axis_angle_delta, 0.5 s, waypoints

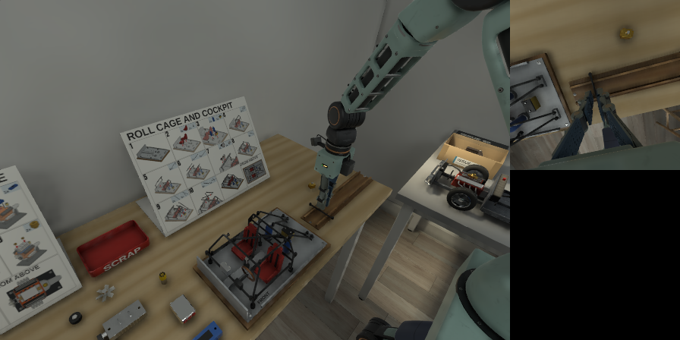R 440 -136 58, 0 0 -100, 1 -100 0, 11. Base. Camera 170 442 596, 57 -58 -59, -69 -72 4

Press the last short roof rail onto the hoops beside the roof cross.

position: 0.0 0.0 -2.1; rotation: -0.09 -0.25 0.96 0.1
